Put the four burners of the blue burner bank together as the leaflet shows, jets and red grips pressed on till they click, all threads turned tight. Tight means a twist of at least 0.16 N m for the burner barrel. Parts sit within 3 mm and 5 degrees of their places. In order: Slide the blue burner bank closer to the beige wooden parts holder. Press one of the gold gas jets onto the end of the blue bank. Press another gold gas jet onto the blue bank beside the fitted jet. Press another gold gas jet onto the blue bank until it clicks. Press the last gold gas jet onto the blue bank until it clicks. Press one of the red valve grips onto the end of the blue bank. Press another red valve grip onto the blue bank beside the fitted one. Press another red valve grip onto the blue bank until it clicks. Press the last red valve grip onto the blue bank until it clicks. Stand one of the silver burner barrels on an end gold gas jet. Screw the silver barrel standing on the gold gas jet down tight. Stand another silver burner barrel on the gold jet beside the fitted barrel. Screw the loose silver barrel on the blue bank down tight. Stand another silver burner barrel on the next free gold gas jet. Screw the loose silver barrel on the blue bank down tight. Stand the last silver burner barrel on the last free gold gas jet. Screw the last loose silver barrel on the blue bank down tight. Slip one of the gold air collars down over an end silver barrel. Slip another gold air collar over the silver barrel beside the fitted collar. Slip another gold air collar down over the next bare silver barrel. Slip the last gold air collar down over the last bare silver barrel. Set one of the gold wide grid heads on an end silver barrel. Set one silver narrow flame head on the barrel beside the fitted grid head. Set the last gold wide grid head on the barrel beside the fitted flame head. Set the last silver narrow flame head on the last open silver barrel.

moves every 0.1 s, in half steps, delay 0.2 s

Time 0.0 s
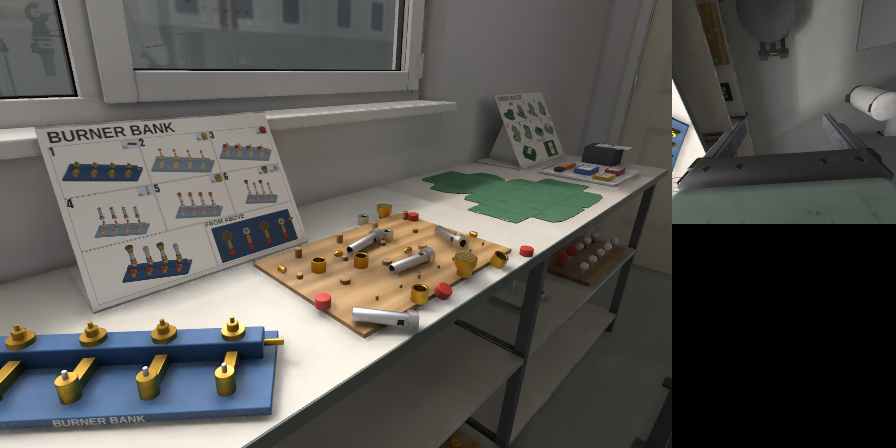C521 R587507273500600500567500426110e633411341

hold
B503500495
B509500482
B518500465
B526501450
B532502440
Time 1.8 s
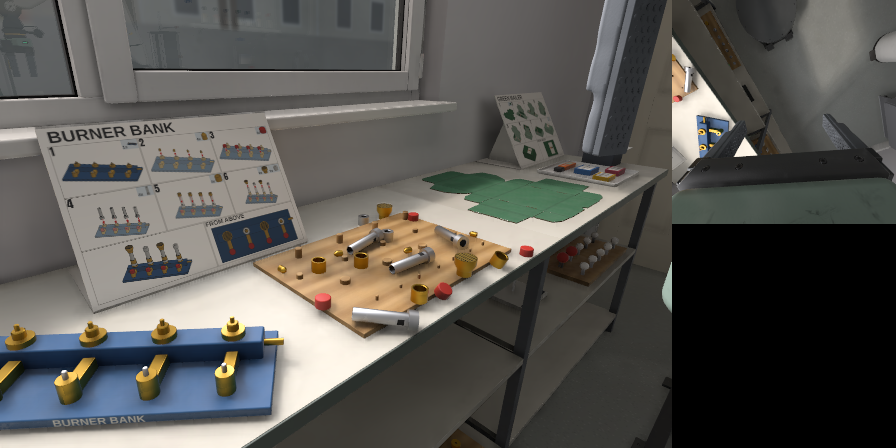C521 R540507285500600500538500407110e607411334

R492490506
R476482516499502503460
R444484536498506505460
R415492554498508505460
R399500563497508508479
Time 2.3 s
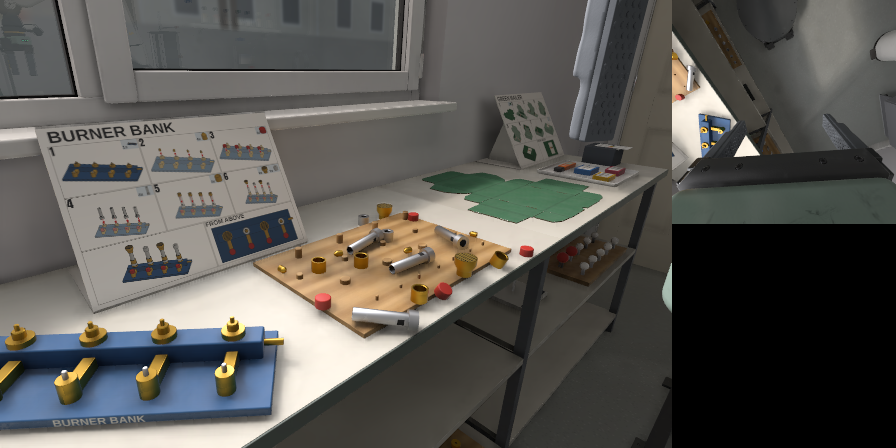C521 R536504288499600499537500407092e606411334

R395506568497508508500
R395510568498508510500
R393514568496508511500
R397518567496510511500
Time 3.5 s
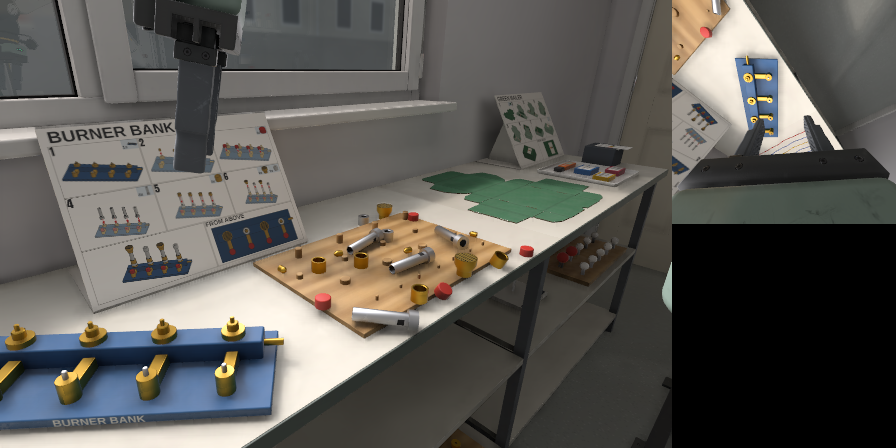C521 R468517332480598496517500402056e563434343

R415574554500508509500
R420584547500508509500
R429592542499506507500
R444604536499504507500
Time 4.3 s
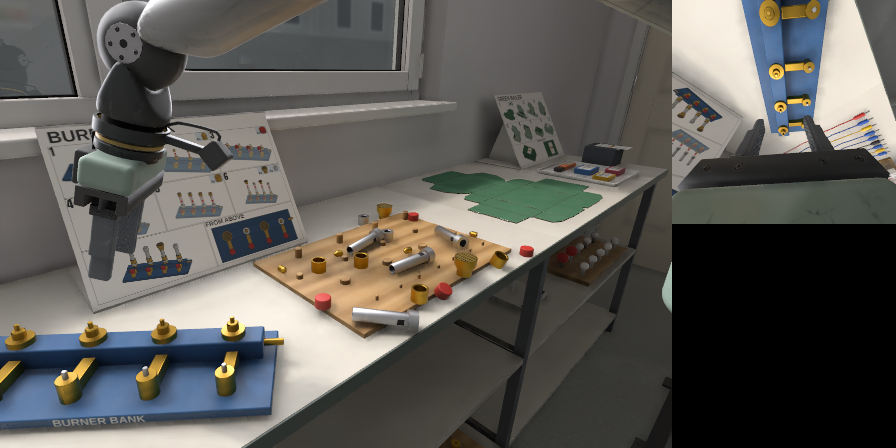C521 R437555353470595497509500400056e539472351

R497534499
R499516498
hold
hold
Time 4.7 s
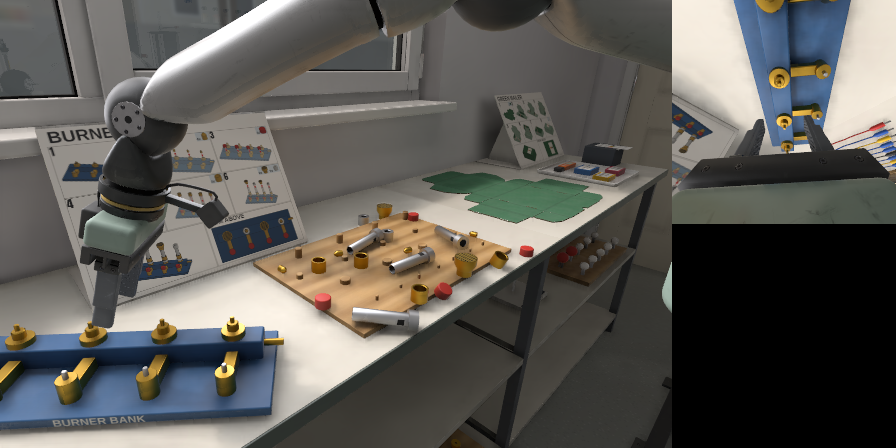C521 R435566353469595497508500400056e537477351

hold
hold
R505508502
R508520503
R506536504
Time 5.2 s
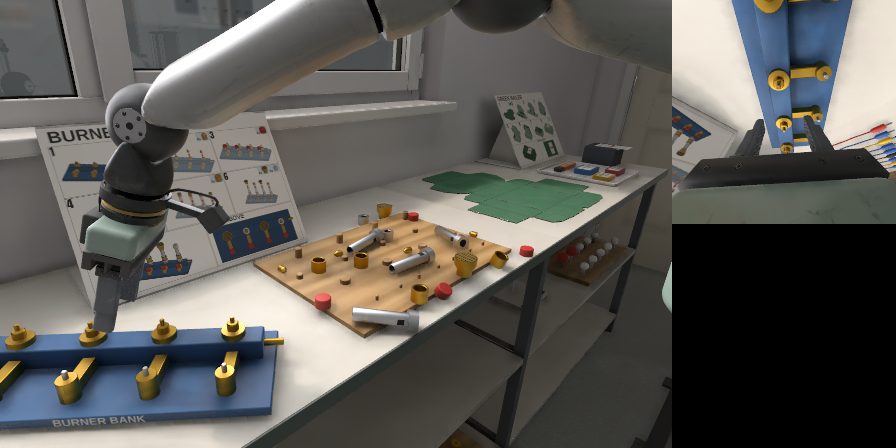C521 R435567353469595497508500400056e537477351

R503548501
R500552500
R500546500
R500532500
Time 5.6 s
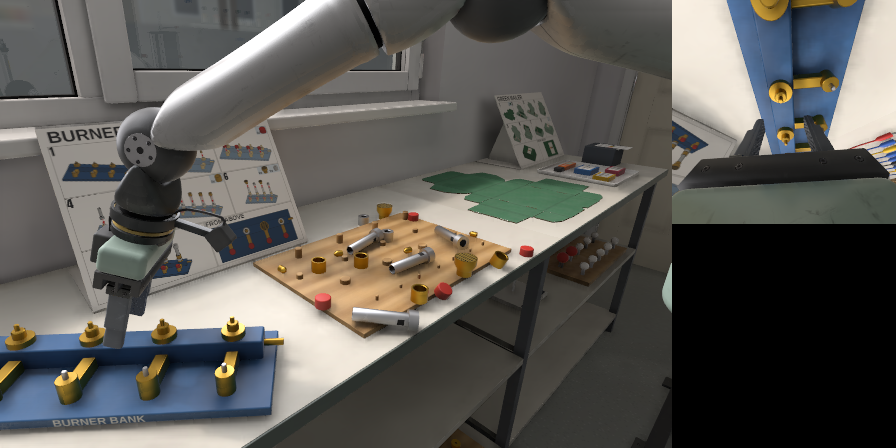C521 R436575354469595497508500400056e536482352

R500518500
hold
hold
R500500500500500500460
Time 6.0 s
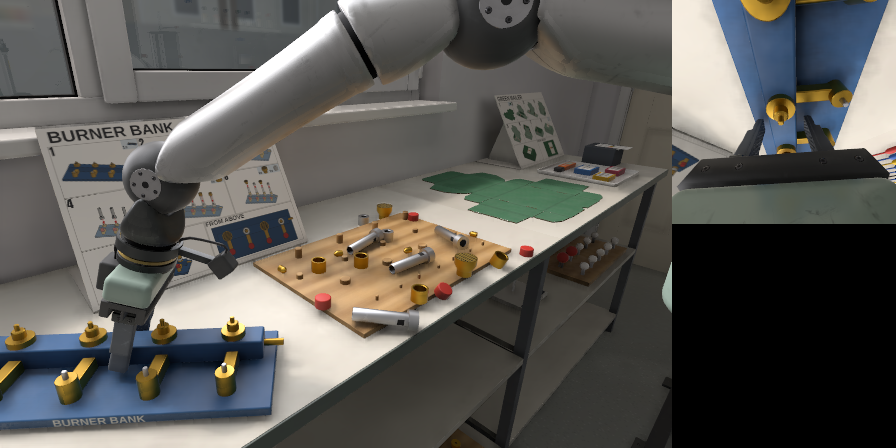C521 R436582354469595497508500400056e535485352

R500500500500500500460
R500500500500500500460
R500500500500500500490
R500498500500500500490
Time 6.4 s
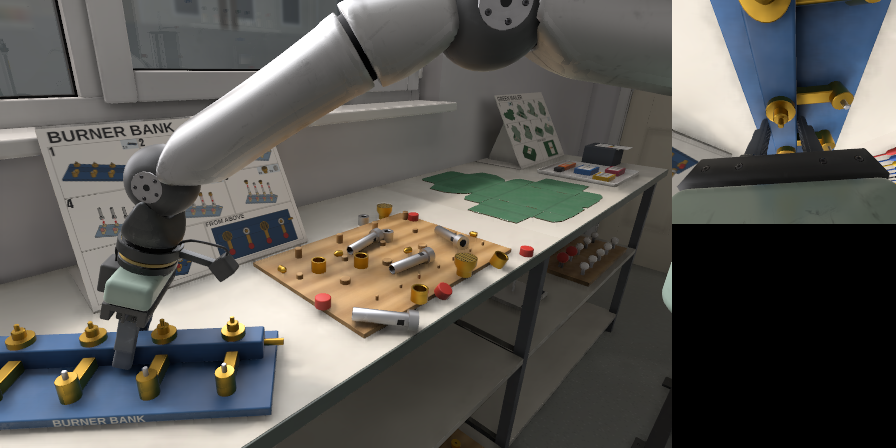C521 R436582354469595497508500400034e535485352

R500494500500500500490
R500490500
R500482500
R500476500
R500472500
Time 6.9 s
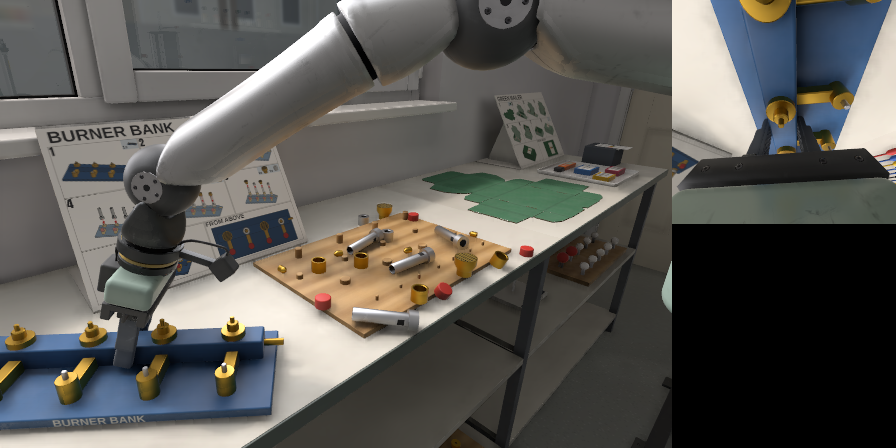C521 R436582354469595497508500400034e536484352

R500468500
hold
hold
hold
hold
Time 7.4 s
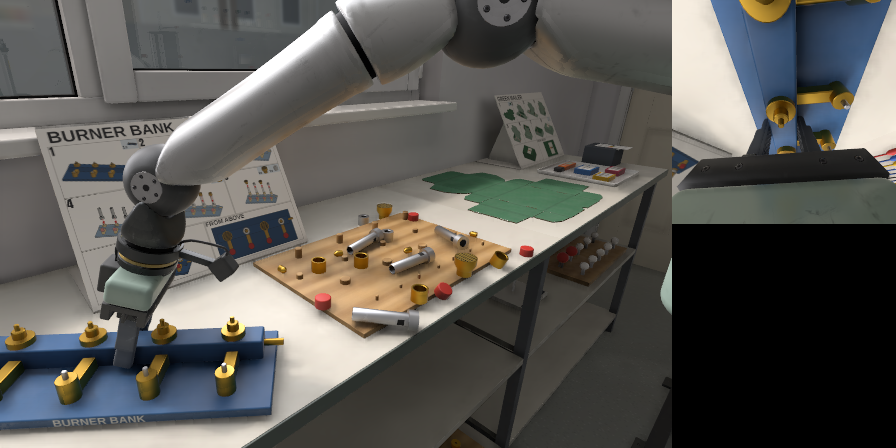C521 R436582354469595498508500400034e536484351

hold
R507470501498504501500
R514472502498506501500
R528474502498512501500
R540474505500518500500
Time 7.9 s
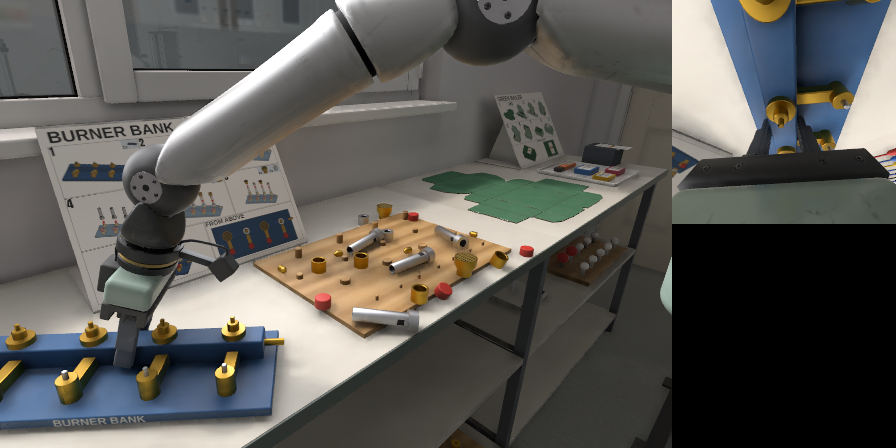C521 R437581354469595498507500400034e536483351

R552474506500522500500
R558476510499526498500
R560476514499528498500
R559478516501528497500
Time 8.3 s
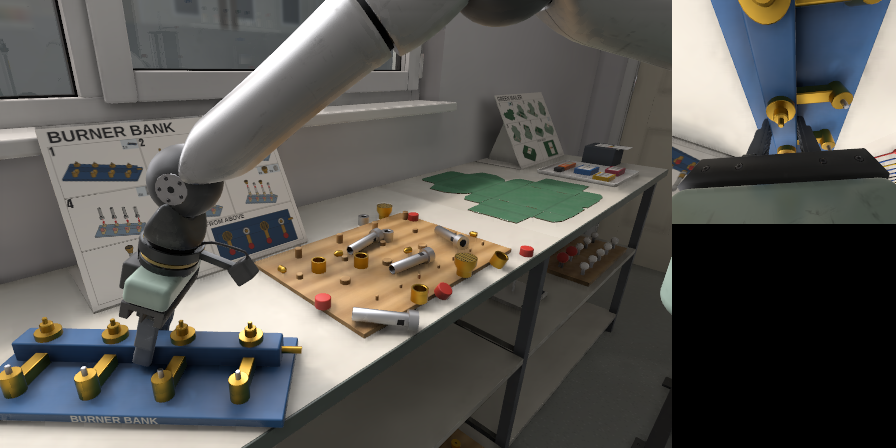C521 R445581355469595502493500400034e538473349

R552480515499526498500
R544480514499522498500
R537480513499518498500
R530482512497514499500
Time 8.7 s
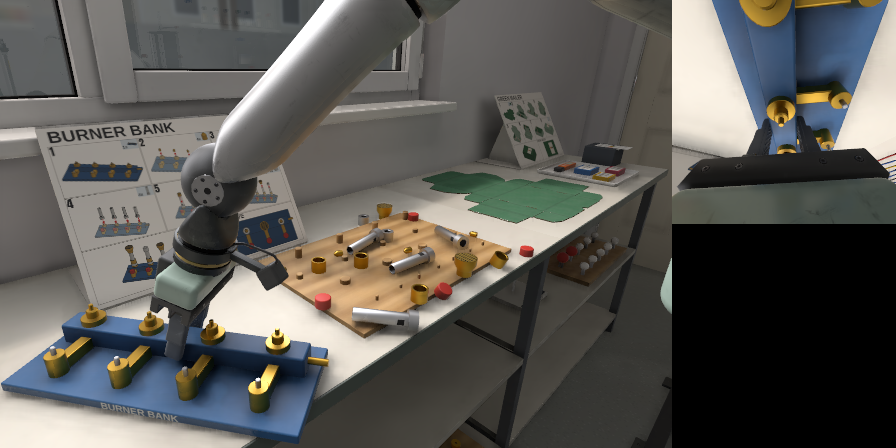C521 R454580357469595508478501402034e541466344

hold
R515482508499508498500
hold
hold
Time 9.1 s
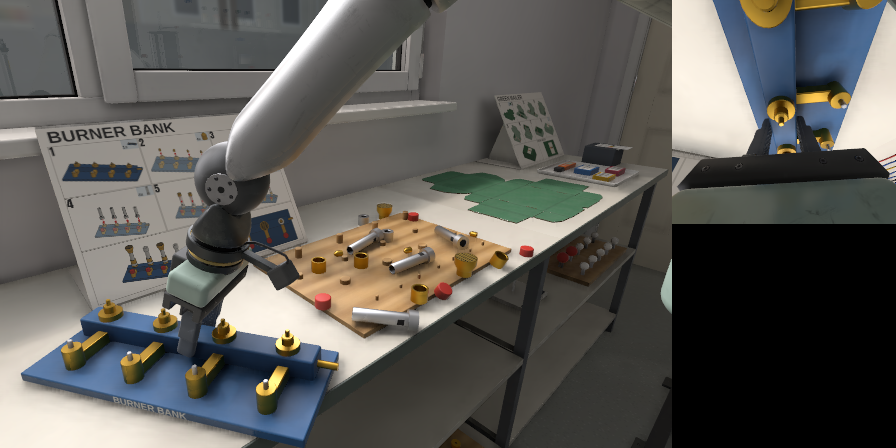C521 R456580358470595508474500403034e542464344

R515484508500508500500
R520484510500512500500
R529484515500516500500
R538484520499522498500
R548486526499528498500
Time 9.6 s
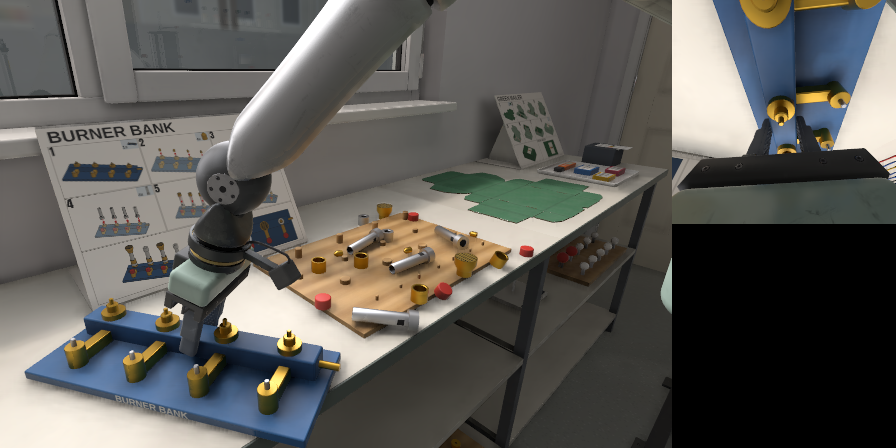C521 R457580358470595509472500404034e542463344

R555486532499532498500
R561486535500536496500
R560488538499538498500
R560488542501538497500
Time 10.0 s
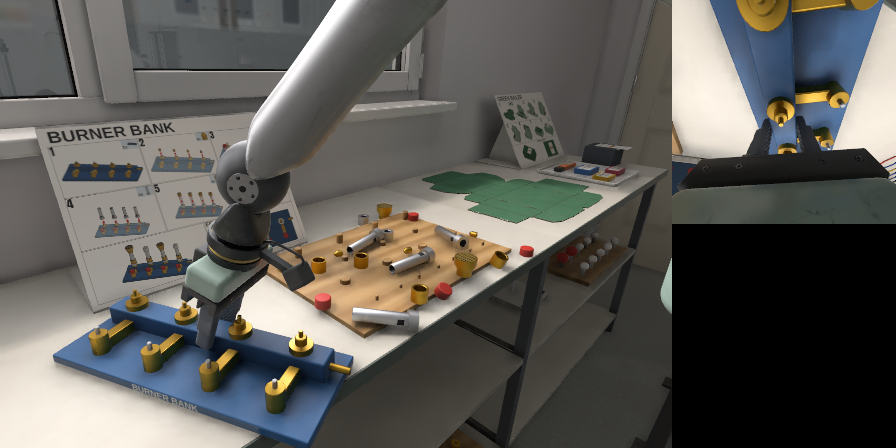C521 R464580362471595513459499409034e544459341

R558488543500538496500
R553488546498538496500
R548488546501536497500
R541488540502530499500
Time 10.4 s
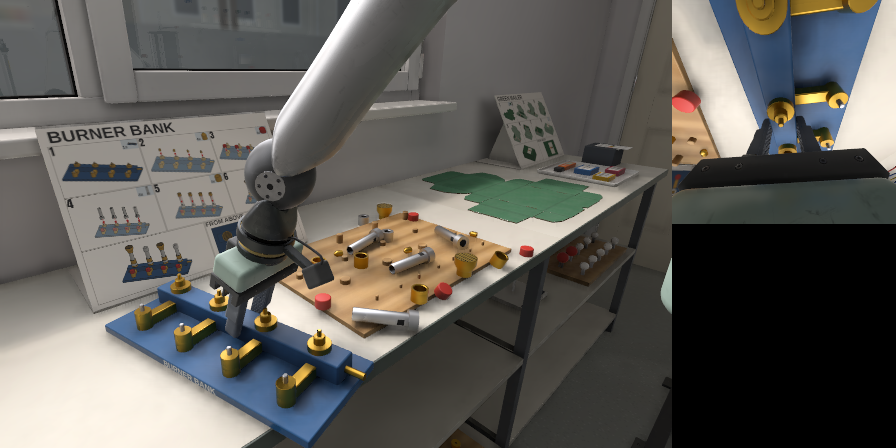C521 R472580368474595518440499420034e546457338

R537488536501526497500
R531488532501522497500
R525490526502518499500
R519494522502514499500
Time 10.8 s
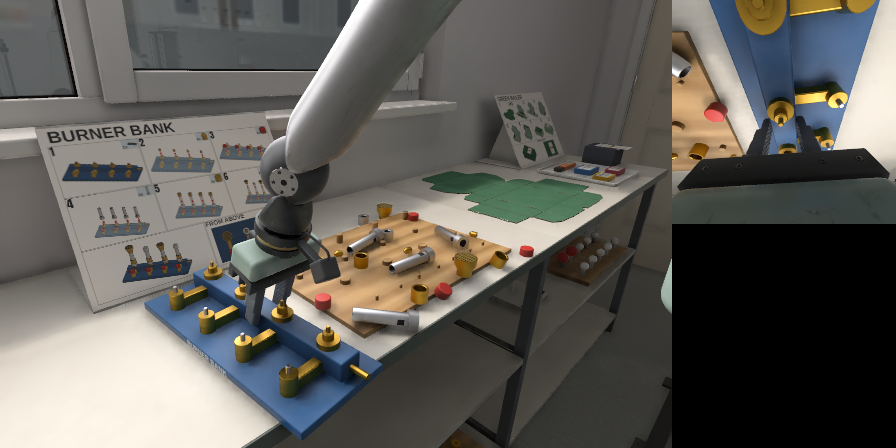C521 R477580374478595521429499429035e546456338

R514500515502510499500
R510508513502508499500
R508514512502506499500
R508516512
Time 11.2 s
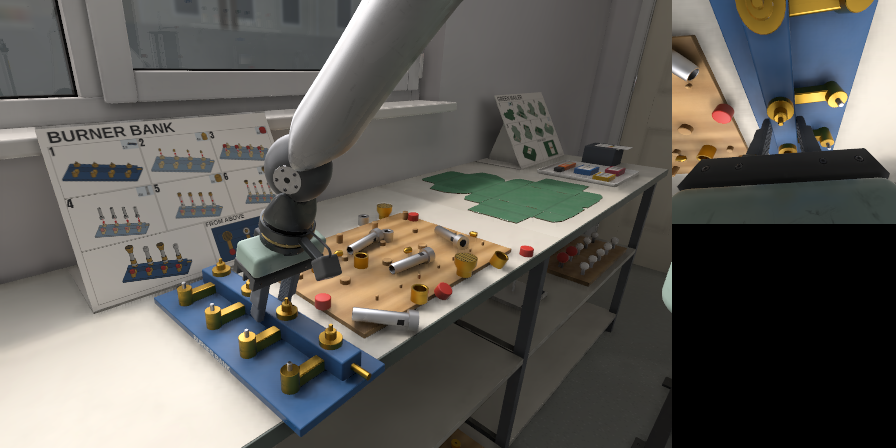C521 R478579374478595521428499431034e546456338

hold
hold
R503508507500504500500
R501502502500502500518
R500500500500502500500
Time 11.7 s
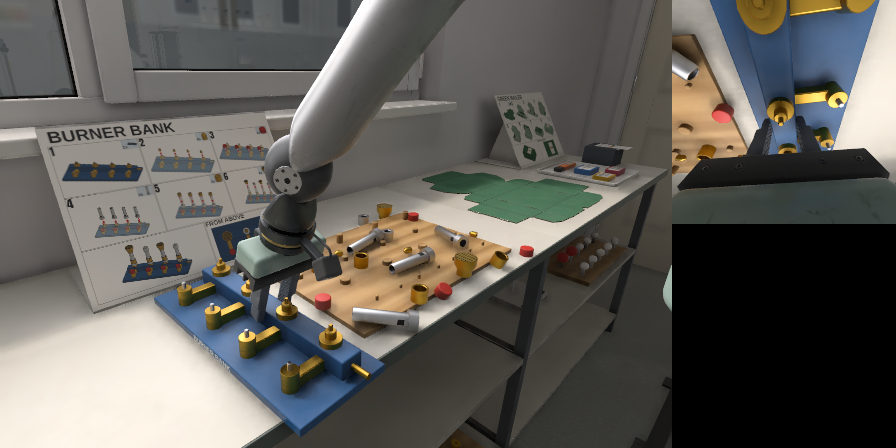C521 R478579374478595522428499430034e546456338

hold
hold
R505502502
R505486502
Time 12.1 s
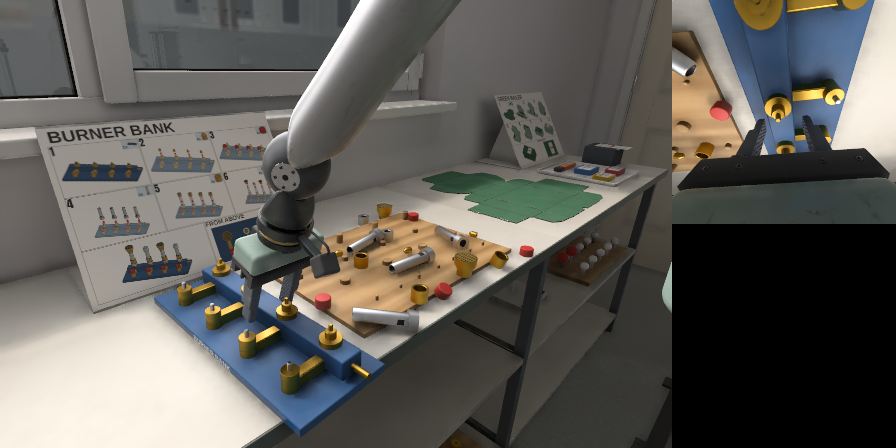C521 R477579374478595522428499430052e546456338

R507470506500502500500
R525452524499516498500
R546442547496534495474
R565454567494550496500
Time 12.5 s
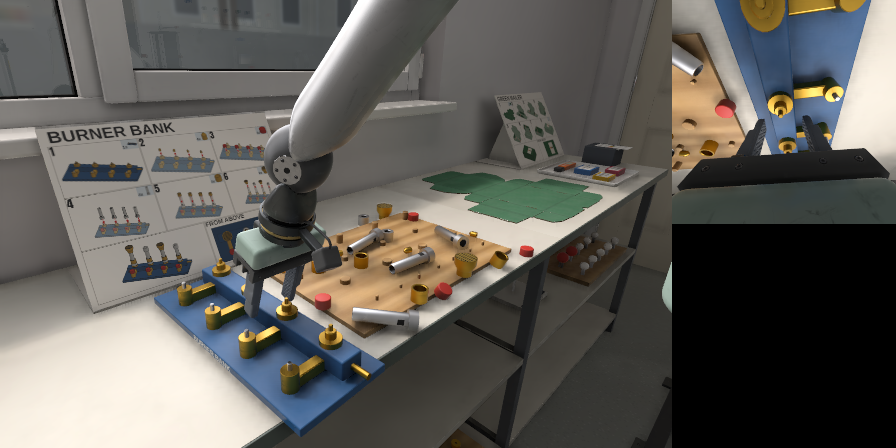C521 R478574375478595522426499432052e549451337

R579474582493560494500e517474523
R586484588491564495500
R587488589492566497500
R585494586492566497500
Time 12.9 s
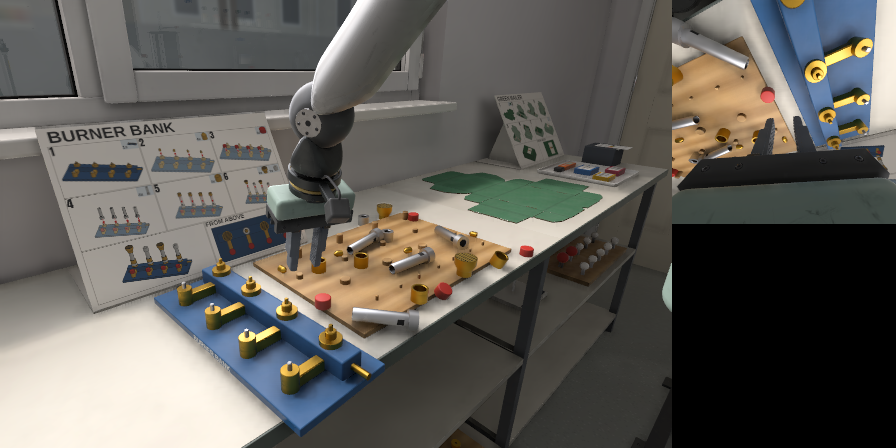C521 R494565391491597523406499466026e553445342

R585498586493564499500
R583502587491564500500
R582506585492564502500
R582510585492564502500
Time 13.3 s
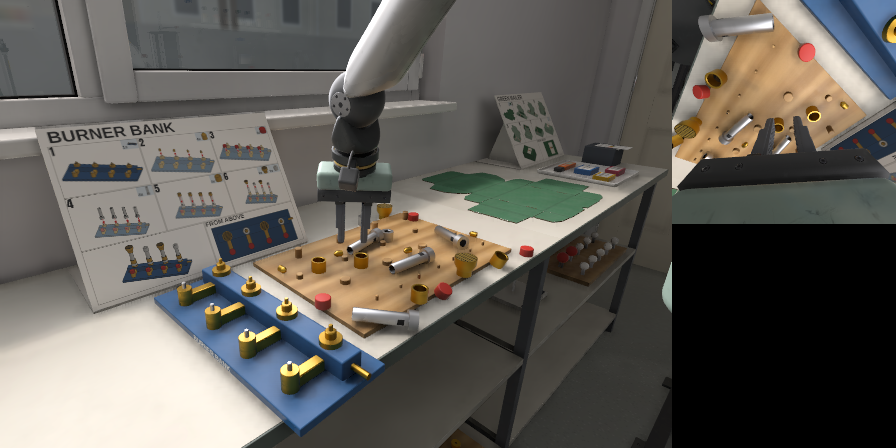C521 R513564411502598519401499517026e554444352

R580514579493562503500
R567520570495552503500
R549524552495540503500
R528524531497524504500
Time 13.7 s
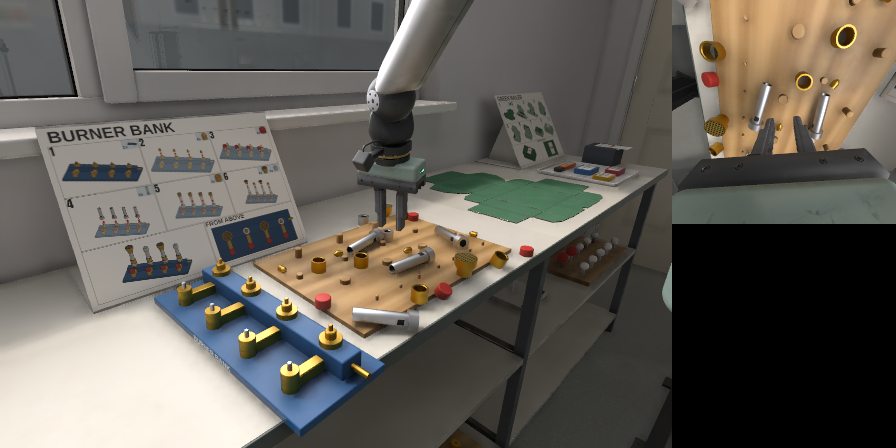C521 R531567429507599510421500561026e555447365

R513522514500508500500
R504512503502502499500
R500504500
hold
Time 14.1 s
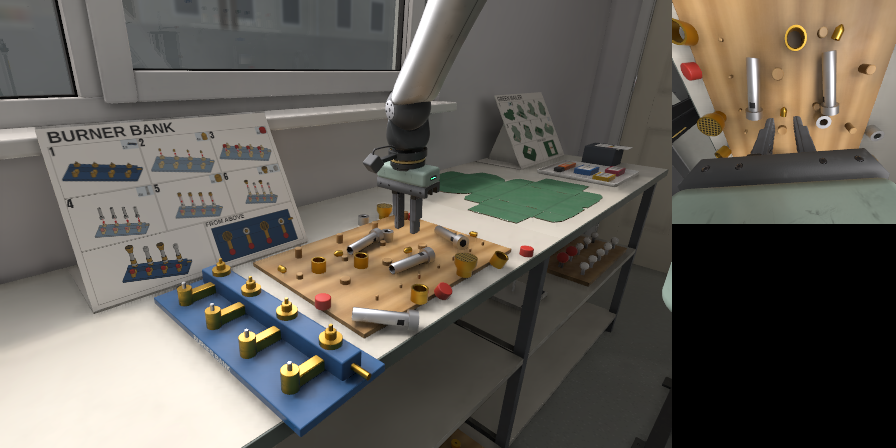C521 R536572435508599507431500572026e554450370

hold
hold
R500506500500518500500
R500512500500534500500
R500516500500526500500
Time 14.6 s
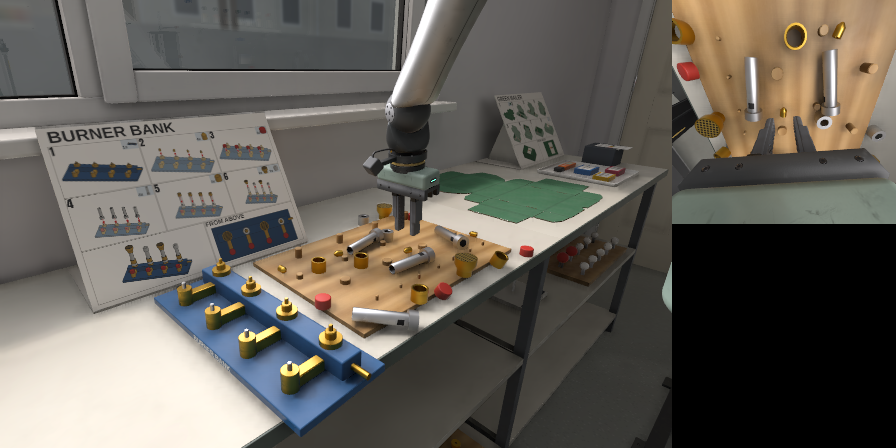C521 R536572435508599507432500574026e553451370

R500518500500512500500
R500524500
R498530501
R500530500
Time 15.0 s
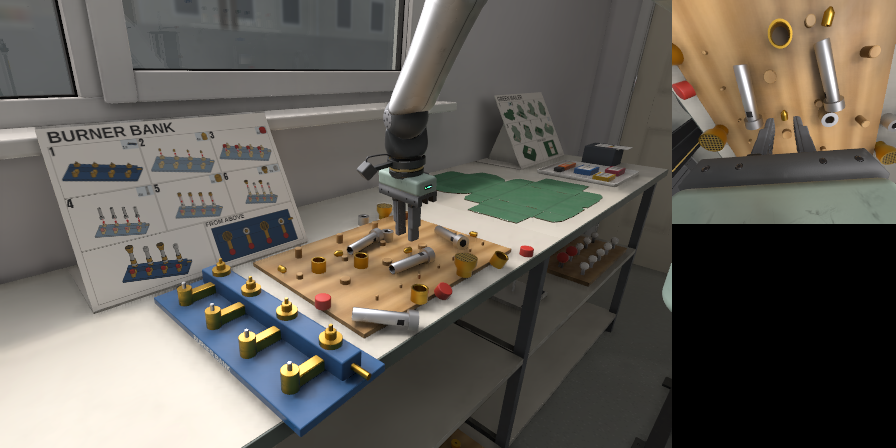C521 R536576435509599506446500584026e551455370

R500528500
R500520500
R500514500
hold
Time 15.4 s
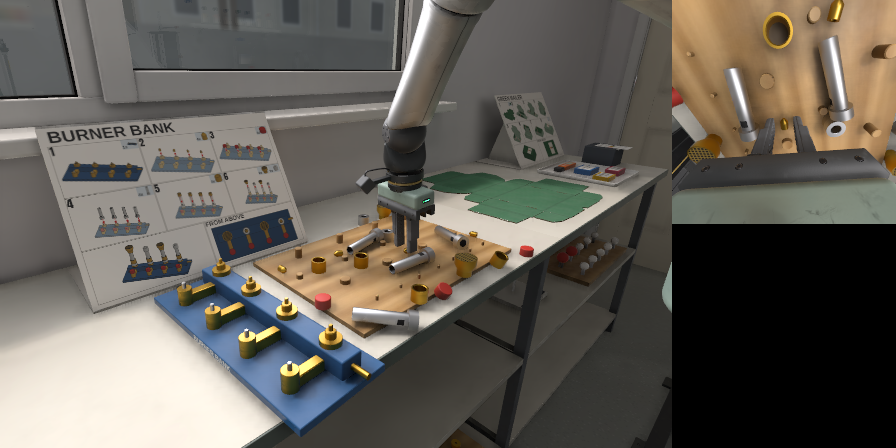C521 R536583435509599506445500584026e549459372

hold
hold
R500500500
hold
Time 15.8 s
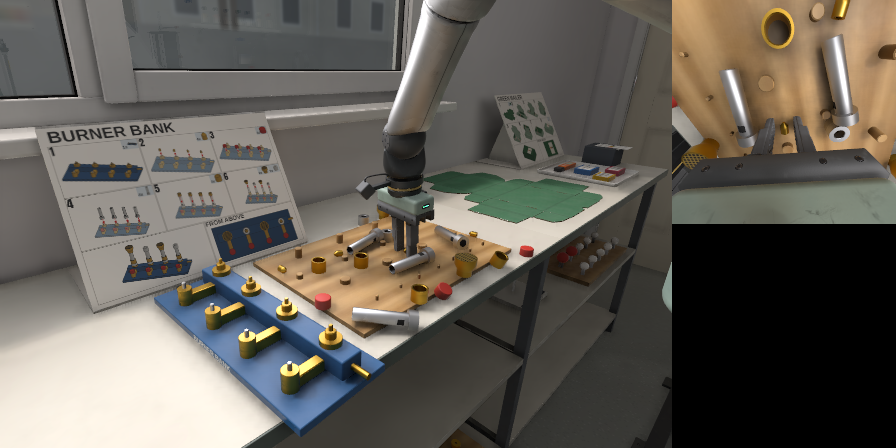C521 R536584435509599506445500584026e549459373

hold
R500500500500500500474
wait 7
R499492498498500501500
R496476497
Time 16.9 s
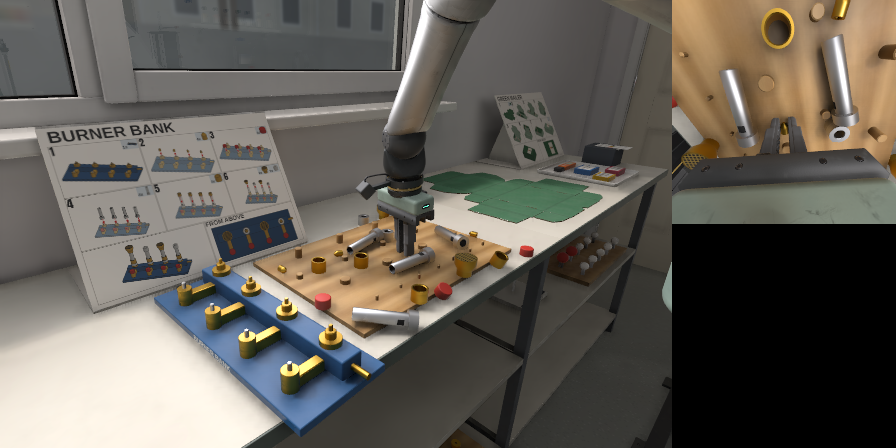C521 R536584435509599506445500584011e549459373

R475462490494500510500
R441454473483498526500
R413454462474494539500
R395460452467494547500
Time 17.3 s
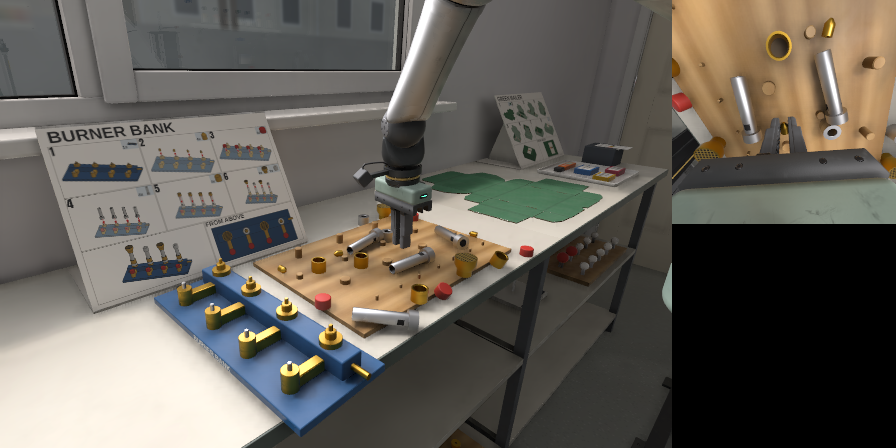C521 R530576432499600500445500583011e554452374

R384468447464494550500
R379474447463494553500
R380478444461494554500
R381480446460494552500
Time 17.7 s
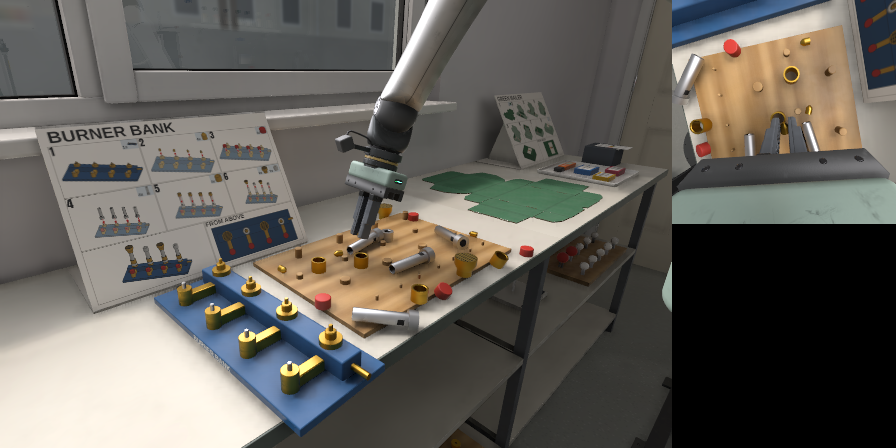C521 R505569420465590474441500581011e562450387

R383480445460494552500
R384482447459494553500
R387486448458494551500
R387490449459494548500
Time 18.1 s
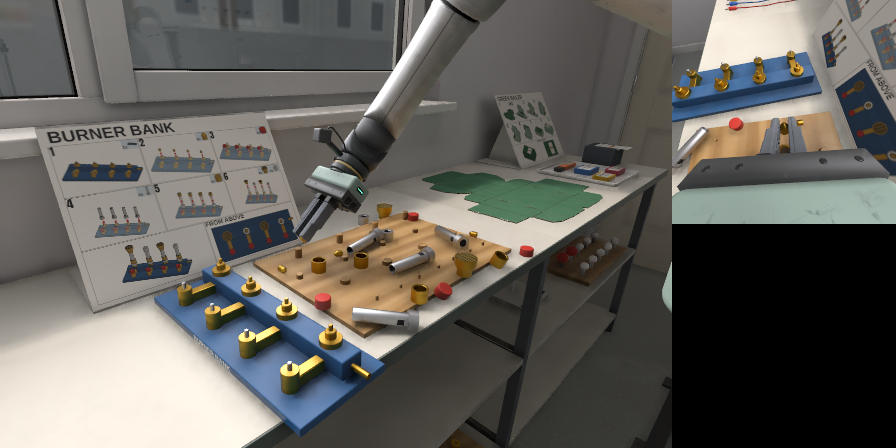C521 R479565408438559449437500577011e563463400

R401492454463496544500
R418498463467496538500
R444504476475498527500
R471512485487500515500
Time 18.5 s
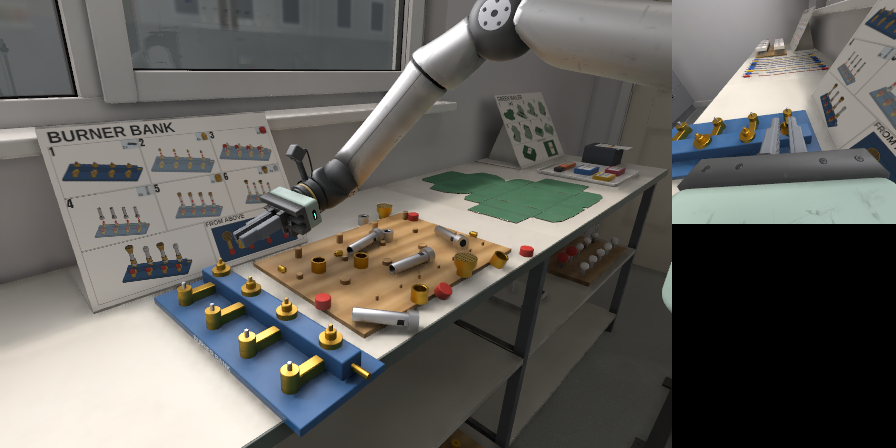C521 R458563398427520434433500574011e558488407

R488512493494500507500
hold
hold
hold
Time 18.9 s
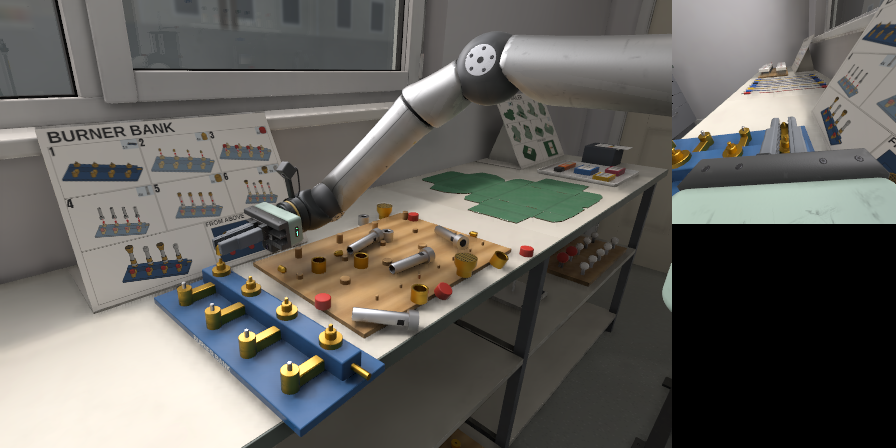C521 R453565397426511433433500574011e557498407

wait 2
R500504500
R502510499
R502514499
R500514500
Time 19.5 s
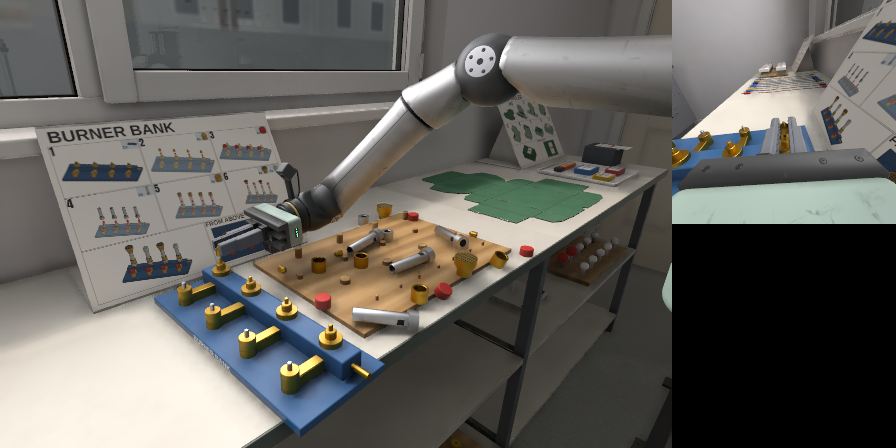C521 R453565397426511433433500574011e557498407

R500510500
hold
R500500500
hold
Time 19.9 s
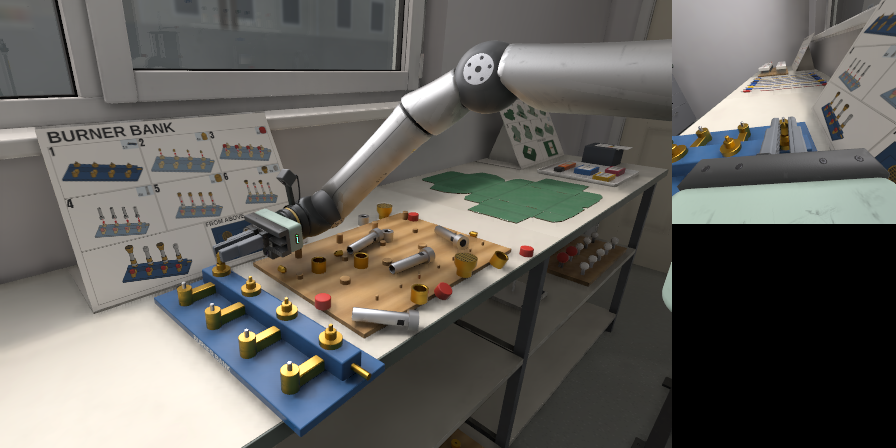C521 R454568396426511433433500574011e557500406

R500502500
R500508500
R500516500
R500522500
R500528500
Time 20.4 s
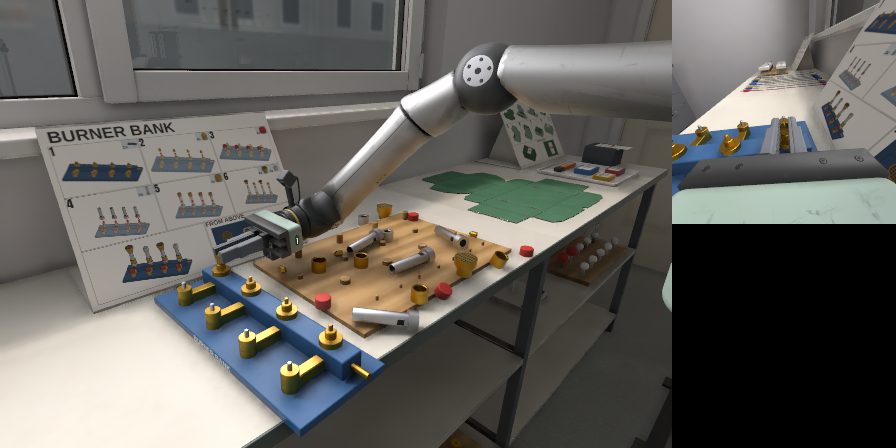C521 R454568396426510433433500574011e557502406

hold
hold
R500514500503500496500
R500502500500500500513
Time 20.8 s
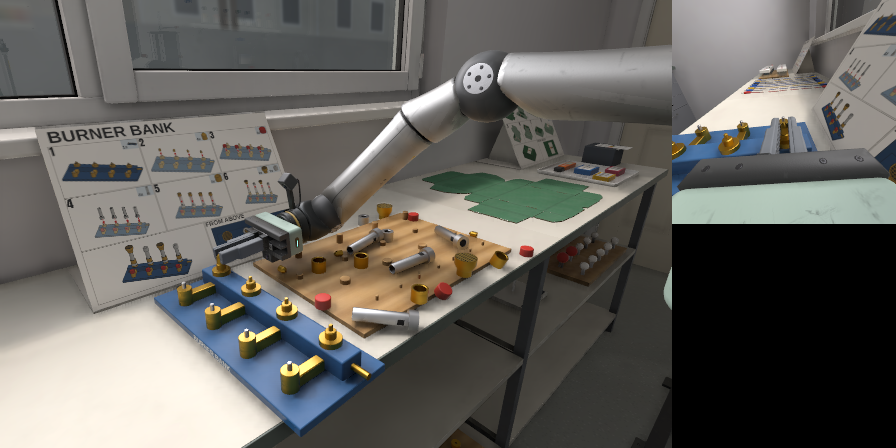C521 R453568396427508433432499574011e557503406

R500500500
hold
hold
R501498502
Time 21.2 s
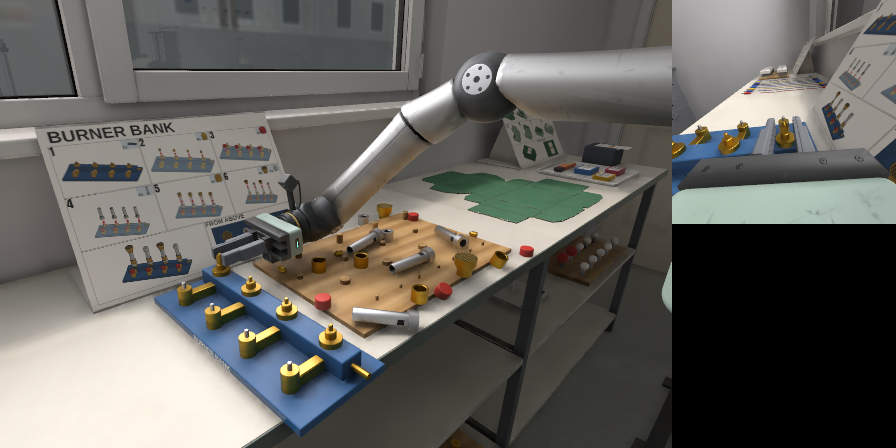C521 R453568397426507433432499574024e557503407

R509492505503502496500
R521486512506504493500
R549488528513512485500
R579496545521518474500e535380512
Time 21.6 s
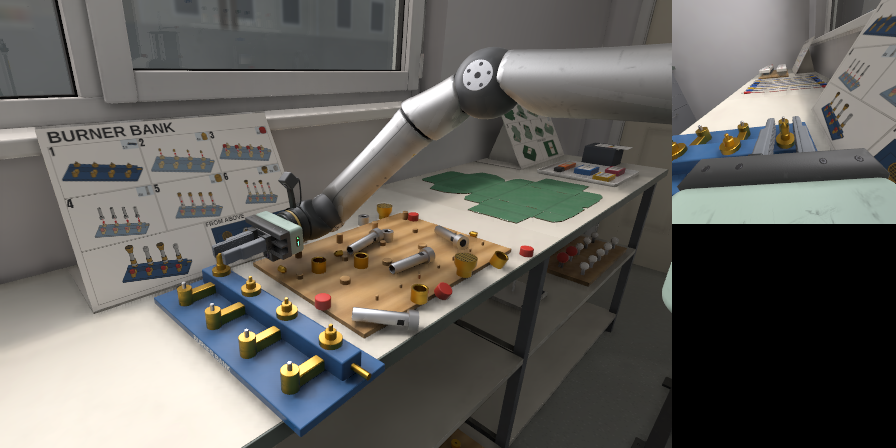C521 R455567397426510434433500574024e558498408

R599498555523520469500
R605504559523522465500
R608508559522522463500
R610508559522522463500
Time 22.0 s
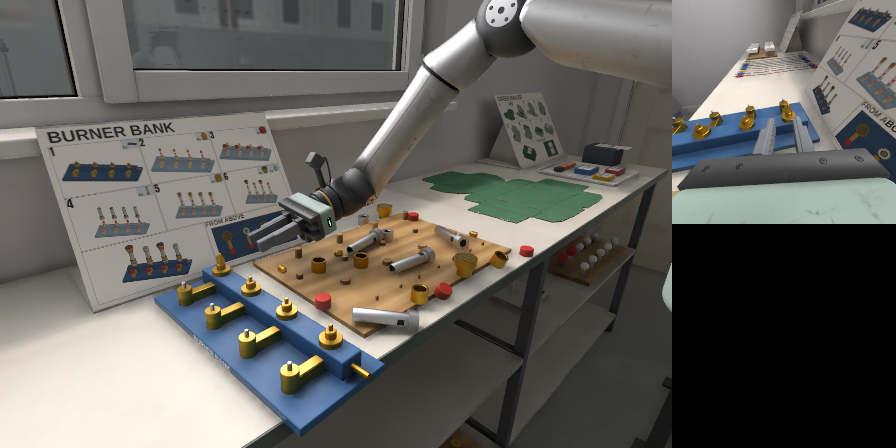C521 R473566407422534448444500583024e567471410

R610508559520522462500
R611508560519522460500
R611508560516522459500
R612510560513522458500
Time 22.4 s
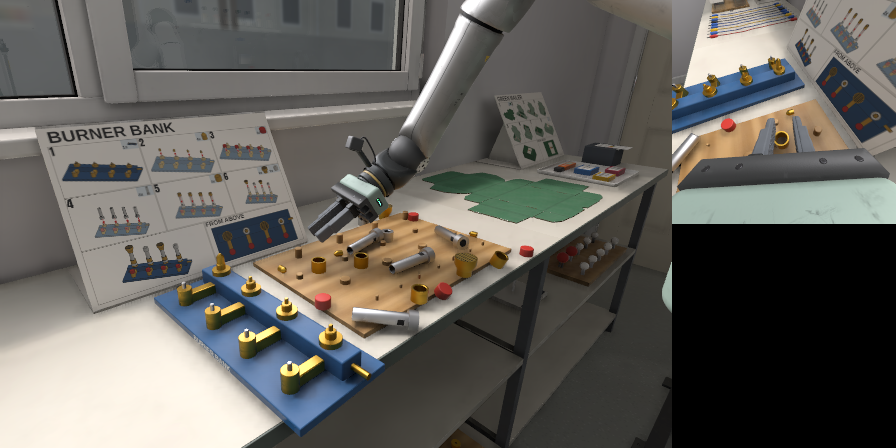C521 R498568420428562469460500592024e575453404

R614510559513522458500
R612510558511524457500
R613508557508524456500
R616510558506522457500
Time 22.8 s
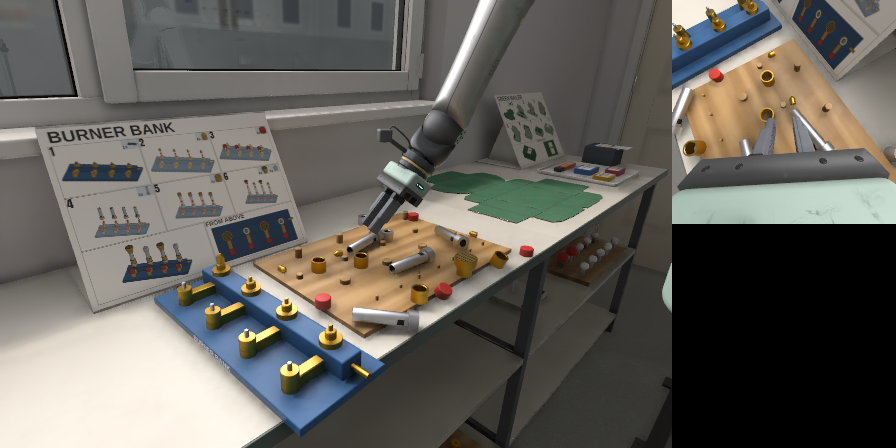C521 R523569434447584487476500597024e577443397

R616510558506522457500
R615510556504522456500
R614510554502522457500
R612512553500522458500
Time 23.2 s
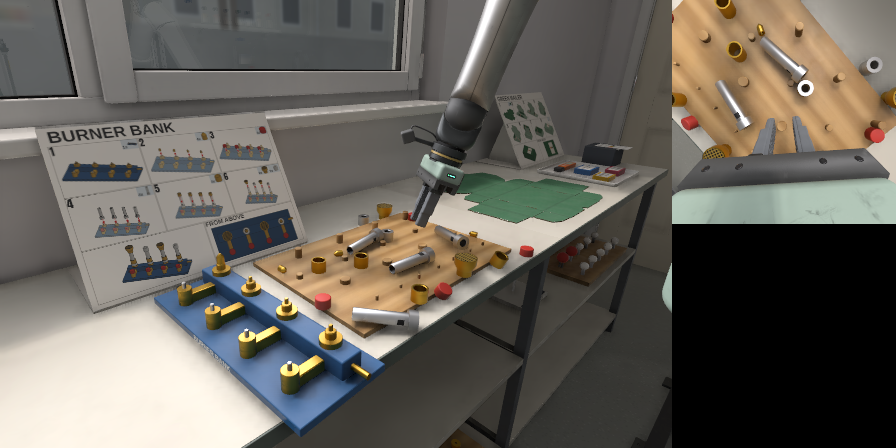C521 R549571446475597498494500600024e572443392

R595514546500520462500
R574516536499516470500
R546518522500508480500
R522518509499504489500
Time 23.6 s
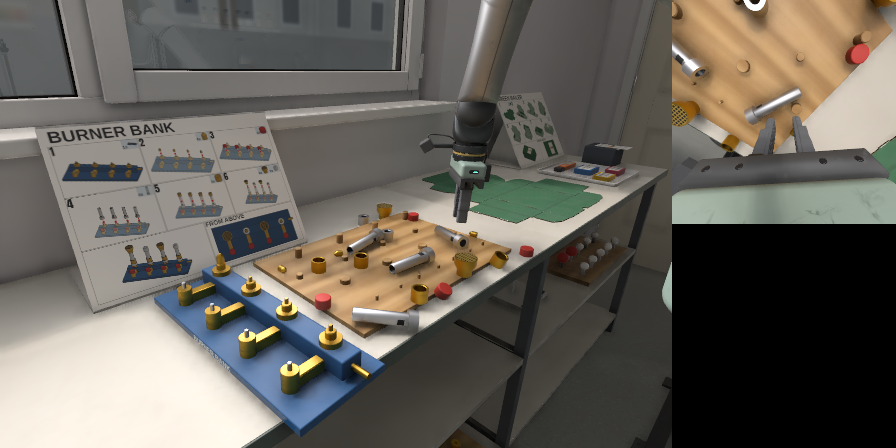C521 R572574456504600499510500600024e565452393

R506512504
hold
hold
hold
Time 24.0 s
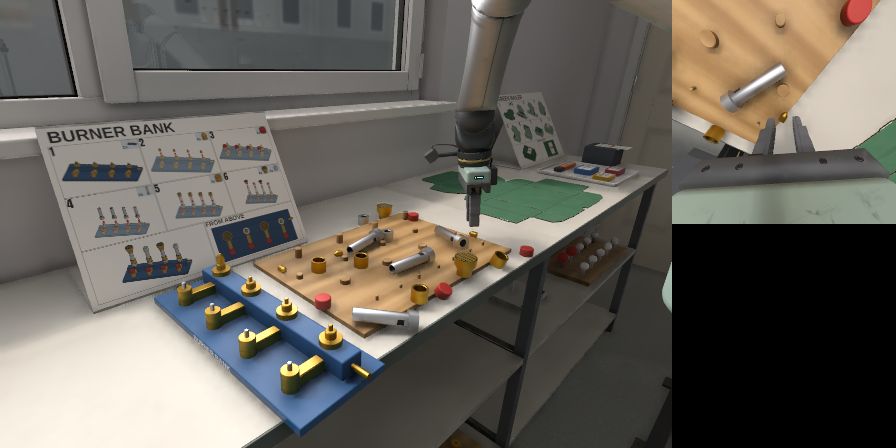C521 R577577458510599499513500599024e563456394

hold
R500502500500528500500
R501504502500558500500
R501504502500568500500
R500504500500564500500
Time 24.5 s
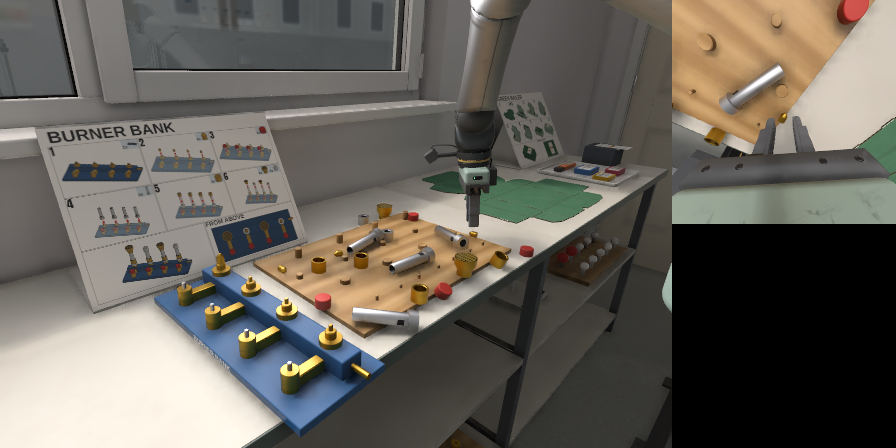C521 R577577458510599497528500596024e561458394

R500510500500544500500
R501518502500524500500
R501522502500510500500
R500524500
